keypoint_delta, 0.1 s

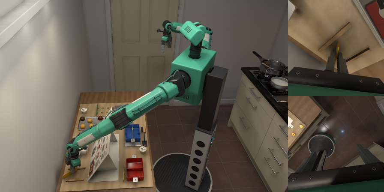R 211 854 1952, 0 100 0, 49 0 87, 110. L -431 1269 964, -16 98 -14, 66 0 -75, 8. Base. Camera 1308, 1 57 82, 100 -2 0

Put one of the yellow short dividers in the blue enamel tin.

R500500500500500500500500500 L500500499495499507505499495 B500500500
